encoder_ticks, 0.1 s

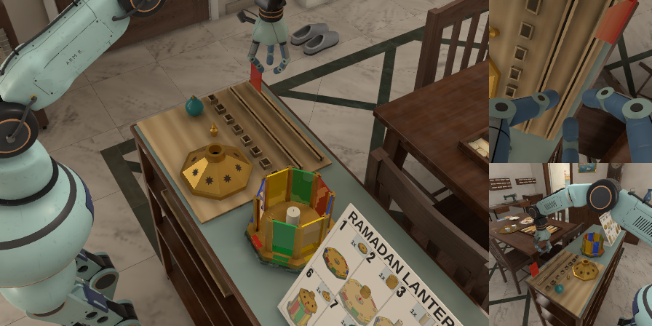R joints -5 50 56 -1 69 11, 648 52 182, -1 -1 -100, 99 -11 -1, 29, tips 0 -23 146, 20 11 146, -20 11 146. Torso joints 310. Base. Camera 29 -915 1052, 33 59 -74, 87 -50 -1
1994,2614,2689,2039,2835,2174,29,0,-23,146,20,11,146,-20,11,146,310,0,0,2048

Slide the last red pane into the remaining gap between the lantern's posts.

1941,2677,2577,2034,2884,2175,30,0,-23,146,20,11,146,-20,11,146,310,0,0,2048
